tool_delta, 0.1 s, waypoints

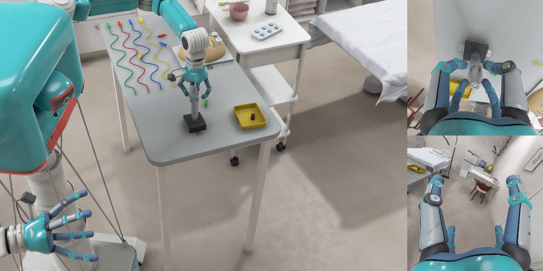R -231 818 547, 95 7 31, 27 32 -91, 126, tips 0 -73 123, 72 0 123, 0 72 123, -72 0 123. L -8 968 1172, 0 100 0, -98 0 22, 41, tips 0 27 123, 27 0 123, 0 -27 123, -27 0 124. Base. Camera 1961, 2 70 71, 100 -2 0

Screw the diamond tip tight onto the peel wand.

R500500500 L500500500500500446492t500497500i497500500m500503500r505500499 B500500500
